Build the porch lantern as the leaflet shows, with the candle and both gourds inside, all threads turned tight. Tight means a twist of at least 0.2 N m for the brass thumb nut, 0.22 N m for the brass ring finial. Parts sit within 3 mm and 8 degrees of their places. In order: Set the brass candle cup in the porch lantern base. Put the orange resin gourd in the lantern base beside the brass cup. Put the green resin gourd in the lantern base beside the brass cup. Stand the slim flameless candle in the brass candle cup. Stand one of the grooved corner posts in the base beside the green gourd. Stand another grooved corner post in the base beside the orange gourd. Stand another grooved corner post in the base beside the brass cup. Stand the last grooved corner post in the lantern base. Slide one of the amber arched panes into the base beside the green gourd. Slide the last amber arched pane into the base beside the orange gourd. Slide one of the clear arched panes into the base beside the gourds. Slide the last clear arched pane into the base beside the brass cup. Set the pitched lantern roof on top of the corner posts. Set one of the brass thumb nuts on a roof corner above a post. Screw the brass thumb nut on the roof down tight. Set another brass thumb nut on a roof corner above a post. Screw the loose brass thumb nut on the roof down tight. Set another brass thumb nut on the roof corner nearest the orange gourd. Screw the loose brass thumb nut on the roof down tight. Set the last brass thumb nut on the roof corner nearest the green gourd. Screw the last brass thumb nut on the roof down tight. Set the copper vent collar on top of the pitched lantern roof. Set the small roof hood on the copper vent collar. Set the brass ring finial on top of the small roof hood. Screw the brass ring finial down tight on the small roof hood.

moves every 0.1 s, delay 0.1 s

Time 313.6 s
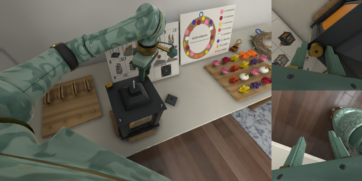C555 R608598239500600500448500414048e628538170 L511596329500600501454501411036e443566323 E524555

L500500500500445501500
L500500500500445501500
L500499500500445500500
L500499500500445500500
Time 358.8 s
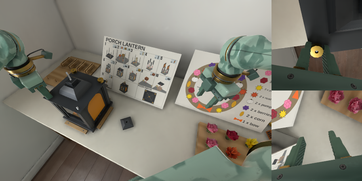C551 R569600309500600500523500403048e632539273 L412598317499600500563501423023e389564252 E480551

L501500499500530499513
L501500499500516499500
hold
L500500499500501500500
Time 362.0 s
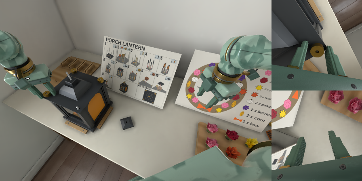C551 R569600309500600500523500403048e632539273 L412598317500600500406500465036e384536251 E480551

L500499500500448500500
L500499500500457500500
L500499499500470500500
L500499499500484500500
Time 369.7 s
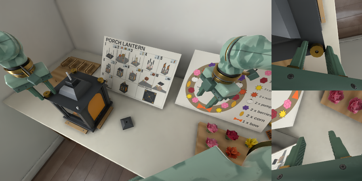C551 R569600309500600500523500403048e632539273 L412598317500600500430500429036e384534251 E480551

L500500500500477500500
L500499499
L501499500500498500500
hold
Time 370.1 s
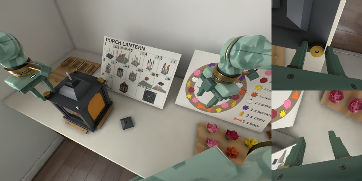C551 R569600309500600500523500403048e632539273 L412598317500600500461500408036e384532252 E480551

hold
L500500499500500500476
L500499499
hold
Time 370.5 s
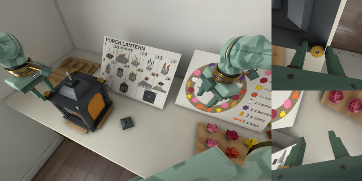C551 R569600309500600500523500403048e632539273 L413598317500600500461500408034e384532252 E480551

L500499500
L500499500500508500500
L500499500501521500500
L500499500501535500500
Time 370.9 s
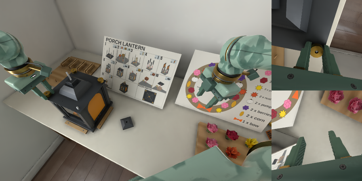C551 R569600309500600500523500403048e632539273 L412598317500600500457500410023e384532252 E480551

L500499500501546500500
L500499500501551499500
L501499501501553499500
L501499501501553499500
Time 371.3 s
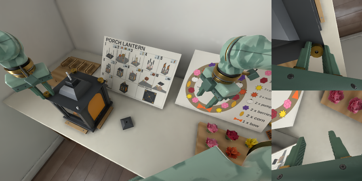C551 R569600309500600500523500403048e632539273 L412598317500600500413500450023e384536251 E480551

L501499501501553499500
L501499501501554499500
L501499501501553499500
L502499501501554499500
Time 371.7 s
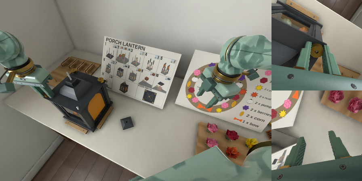C551 R569600309500600500523500403048e632539273 L412598317500600499403500524023e384541251 E480551

L502499501501553499500
L502499500501553498500
L502499500501553498500
L503499500501554499500
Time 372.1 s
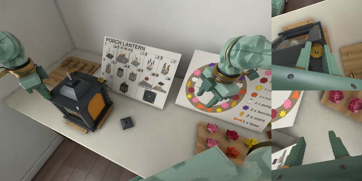C551 R569600309500600500523500403048e632539273 L412598317499600499440500580023e384546251 E480551

L503499500500554499500
L503499500500550499500
L503499499501542499500
L503499499500533499500
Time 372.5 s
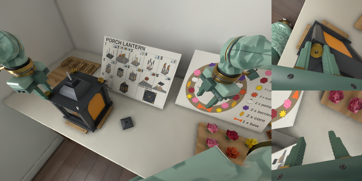C551 R569600309500600500523500403048e632539273 L412598317499600499520501598023e385550251 E480551

L503499499500526499500
L503499499500521499500
L503499499500519499500
L503499499500519499500
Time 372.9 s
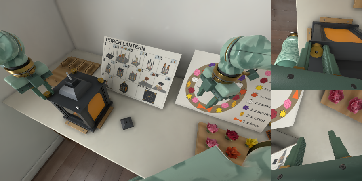C551 R569600309500600500523500403048e632539273 L412598317499600500557501582023e385553251 E480551

L503499499500520499500
L503499499500519499500
L502499498500519499500
L502499498500520499500
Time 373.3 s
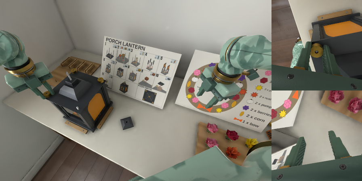C551 R569600309500600500523500403048e632539273 L412598317499600500577501563023e386554251 E480551

L502499498500520499500
L502499498500519499500
L502499498500519499500
L502499498500517500500
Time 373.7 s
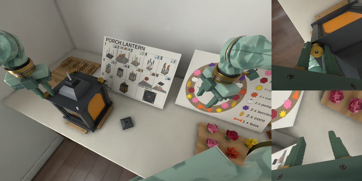C551 R569600309500600500523500403048e632539273 L412598317499600500592501540023e386556251 E480551

L502499498500513500500
L502499498500509500500
L502499498500507499500
L502499498500507499500
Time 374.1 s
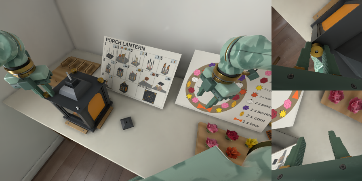C551 R569600309500600500523500403048e632539273 L412598317499600500597501523023e386557251 E480551

L500499499500498500500
hold
hold
hold
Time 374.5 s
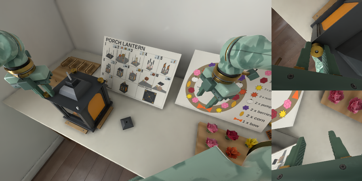C551 R569600309500600500523500403048e632539273 L412598317499600500598501521023e386557251 E480551

hold
R507499499 L500499499500499500517
R517498498 L500498499
R531498497500501500500 L501492499
R542497497 L500486498500499500500
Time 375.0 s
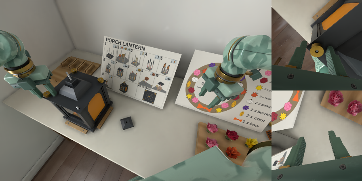C551 R572599309500600500523500403048e633539270 L412598317499600500598501521040e386557251 E480551

R551496496500501500500 L498483493500497500500
R555496496500502500500e506501453 L497484486500494500500
R557496495e503504456 L495489475500490500500
R558496496500501499500e501504461 L492495465500486500500
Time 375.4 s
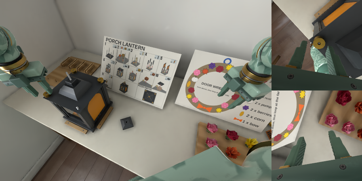C551 R589598308499600499521500402048e637538251 L411592315499600500597501524040e384553250 E480551

R558495496500501499500e499503468 L490500458499483500500
R558495496500502499500e498504474 L489504454499481500500
R557496496e498504480 L489505453499481499500
R558496496500502499500e498504485 L489507452499481499500
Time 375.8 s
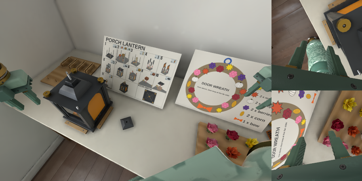C551 R616596306499600499519500402048e637539236 L408591298499600501588501547040e375550236 E480551

R558496496e499503491 L489507452499481500500
R558496497500501499500e499505495 L489508452499481500500
R558496497500502499500e500505500 L489507452499480500500
R557498496e501505506 L489508452499480499500
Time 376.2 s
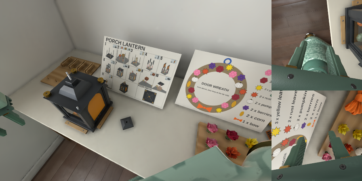C551 R640595304499600499517500401048e636541232 L403594279499600501572500569040e369548216 E480551

R556502497e501506509 L488507452499481499500
R552508497501501499500e501509512 L489508453499481500500
R541514499e501510513 L490507456499482500500
R527517500500501498500e500509509 L491505461499485500500
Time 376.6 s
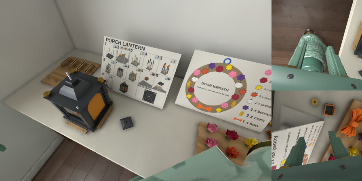C551 R663596303499600500515500401048e636544236 L398597259500600501550500587040e368544194 E480551

R516518500 L493504471499489500500
R509519501 L495503481500492500500
R507527502 L497502491
R507538501
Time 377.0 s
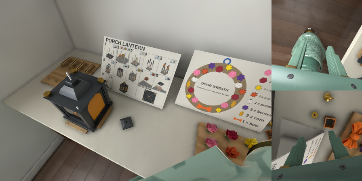C551 R672604302500600500514500401048e636548239 L395600247500600501533500594040e371538179 E480551

R505544500e498518507 L500499500
R503545500
R501543501
R500539500
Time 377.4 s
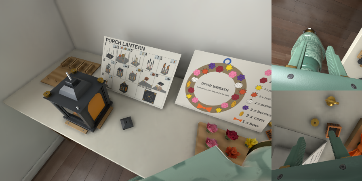C551 R674621302500600499514499401048e636554242 L395600246500600500533500595040e371538178 E480551

R499529501
R500521501
R500511500 L500500499
hold
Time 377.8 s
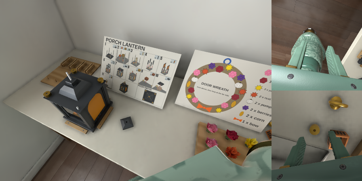C551 R674635302500600500514500401048e635558245 L395600246500600500533500595040e371538178 E480551

hold
hold
hold
R501505501500502500500
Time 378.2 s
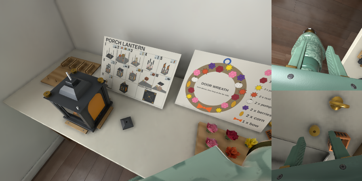C551 R674636302500600500514500401048e635558245 L395600246500600500533500594040e371538178 E480551

R501510502
R501517503500502500500
R501522502500502500500
R500520501
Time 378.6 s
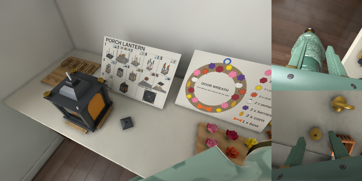C551 R674640303500600500512500401048e634560248 L395600246500600500533500594040e371538178 E480551

R500514500
R500507500
hold
hold
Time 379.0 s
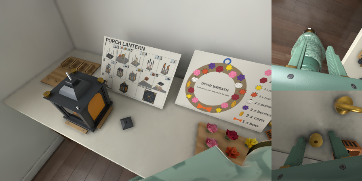C551 R674646303500600500511500401048e633563251 L395600246500600500533500594040e371538178 E480551

R500499500500500500464 L500500500
hold
hold
hold
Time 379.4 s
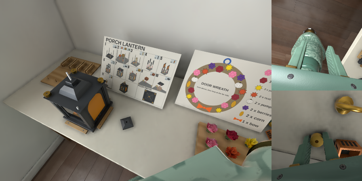C551 R674646303500600500511500401025e633563251 L395600246500600500533500595040e371538178 E480551

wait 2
R500493500
R500483500
R500469499e504490488
R500457499
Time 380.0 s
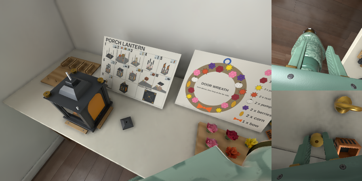C551 R674643303500600500511500401025e634561249 L395600246500600500533500594040e371538178 E480551

R500447499
R499443499500500501500
R497443499500499501500e503482488
R494446500500497501500e503485492
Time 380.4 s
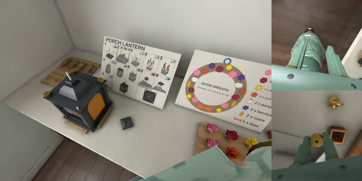C551 R674623303500600500511500401025e636553243 L395600246500600500533500595040e371538178 E480551

R491456501499496500500e502488493
R490469500499496500500
R489478500500495501500
R487483500500494501500
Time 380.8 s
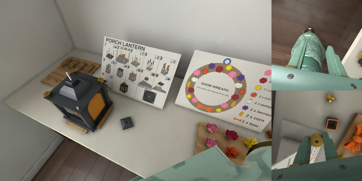C551 R671605303501600500515500401025e636549239 L395600246500600500533500594040e371538178 E480551

R478484501500490500500
R469484501499486500500
R461487502500483501500e499497490
R458492502500482501500e499501493
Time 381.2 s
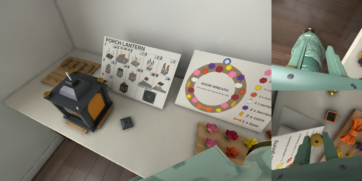C551 R662598304501600500529500404025e636546236 L395600246500600500533500594040e371538178 E480551

R456496502500481501500e499501494
R455498502500480501500e499501495
R455498501500480501500e500499500
R456498501499480501500e500501502
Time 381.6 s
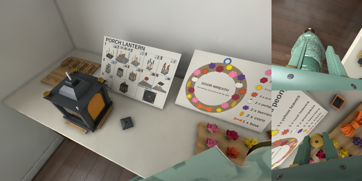C551 R644595304500600500554500416025e636545232 L395599246500600500533500595040e371537178 E480551

R455498502500480501500
R455500502500480501500
R455498503500480501500
R455498502499480501500e502500515
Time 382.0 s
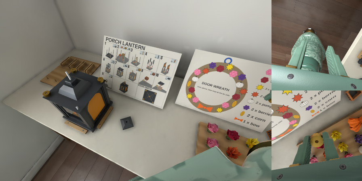C551 R628594305500600500573500432025e636545233 L395599245500600500533500594040e371537177 E480551

R455498502500480501500
R455498502500480500500
R456499501500480500500
R456498502500481501500
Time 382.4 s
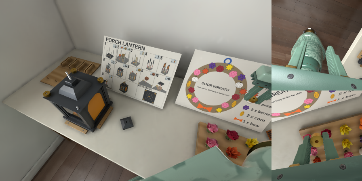C551 R607593306500600500591500459025e637544240 L395599246500600500533500594040e371537178 E480551

R455498502500481501500e499500532
R456498502500480501500
R456498502500480501500
R456499502500481501500
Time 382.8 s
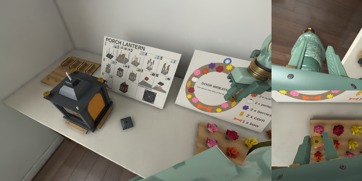C551 R591593307500600499598500482025e637543253 L395599246500600500533500594040e371537178 E480551

R456498502500481500500
R455498502500480500500
R456498501500480501500
R456498500500480501500
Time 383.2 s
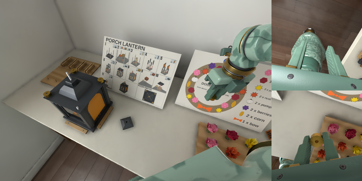C551 R570593308501600499599500514025e633540271 L395600246500600500533500594040e371538178 E480551

R455498499500480501500
R455498499500481501500
R456498498500481501500e466492543
R456497497500481501500e465490540
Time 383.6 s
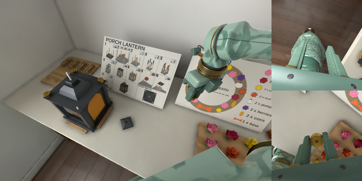C551 R552592308500600499591500542024e622538291 L395600246500600500533500594040e371538178 E480551

R456497497500480501500
R456498497500480501500
R456498497500480500500
R455498497500481500500
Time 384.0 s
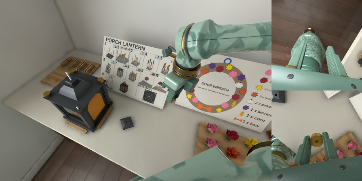C551 R534591306500600499575500566024e606534307 L395599246500600500533500594040e371538178 E480551

R455498497500481501500
R456498497500481501500
R457498497500481501500
R456498497500480501500
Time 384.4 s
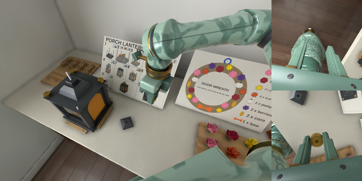C551 R515591305501600499554500584024e586533318 L395599246500600500533500594040e371538178 E480551

R456497497500480501500
R456497497501481501500
R456498497501481501500
R456498497500480501500
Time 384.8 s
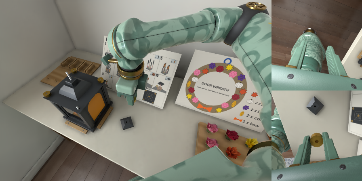C551 R499590304501600499531501595024e567534323 L395599246500600500533500594040e371538178 E480551

R456498497500480501500
R456498497500481501500
R456498498500481501500
R456498498500481501500
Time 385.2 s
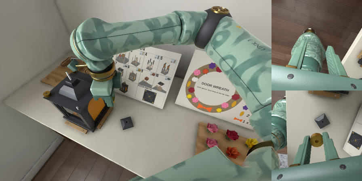C551 R479589302501600499499501600024e548536322 L395599246500600500533500594040e371538178 E480551

R456498498501480501500
R457498497501481501500
R459498498500482501500
R464498499500484501500
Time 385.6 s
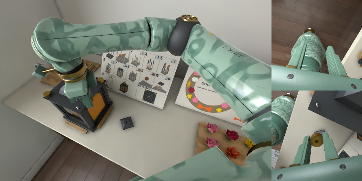C551 R460589301501600499472501596024e530539318 L395599246500600500533500594040e371538178 E480551

R473499499501487501500
R483499499501492501500
R492499501
hold
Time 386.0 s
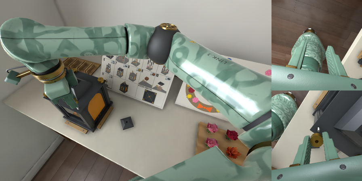C551 R448588300501600500454501589024e519541312 L395599246500600500533500594040e372538178 E480551

R500500501500500500500
hold
hold
hold
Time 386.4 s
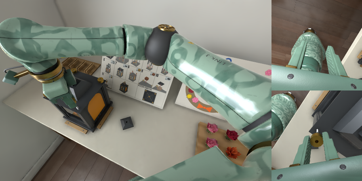C551 R448589300501600500453501588024e518541312 L395599246500600500533500594040e372537178 E480551

R501500500
R501503500
R500505500
R500505500
R501505500500500501500
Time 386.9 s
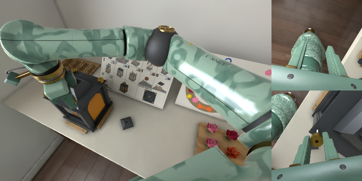C551 R448589300501600500454501589024e519542312 L395599246500600500533500594040e371537178 E480551

R501505500
R501505500
R500505500
R501506500
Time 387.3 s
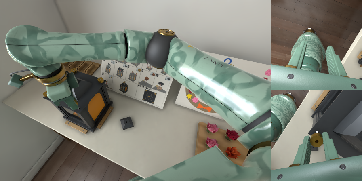C551 R448592301500600500454500589024e519544312 L395599246500600500533500594040e371537178 E480551

R501506500
R501506500
R500505500
R500505500
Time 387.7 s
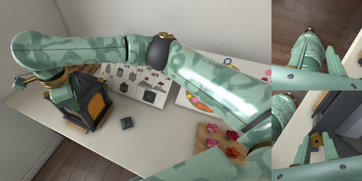C551 R448595301500600499454500589024e519546312 L395599246500600500533500594040e371537178 E480551

R500505500
R501506500
R501505500
hold
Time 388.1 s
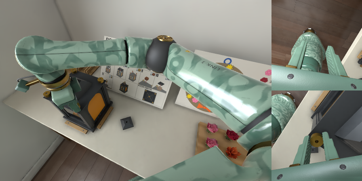C551 R448597301500600499454501589024e519548312 L395599246500600500533500594040e371537178 E480551

hold
R500500500500515500500
R500500500500531500500
R500500500500545501500
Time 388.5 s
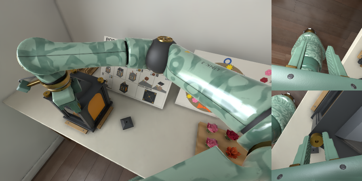C551 R448598301500600500460500592024e519548312 L395599246500600500533500594040e371538178 E480551

R501500499500553501500
R501500499500557500500
R501500499500557500500
R501500499500557500500
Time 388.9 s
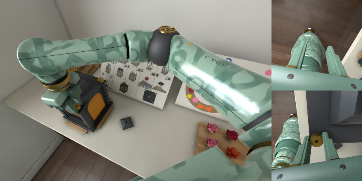C551 R448598301499600500531500595024e520542313 L395599246500600500533500594040e372537178 E480551

R501500499500557500500
R501500499499558500500e497478497
R500500498499557500500
R500500498499557500500
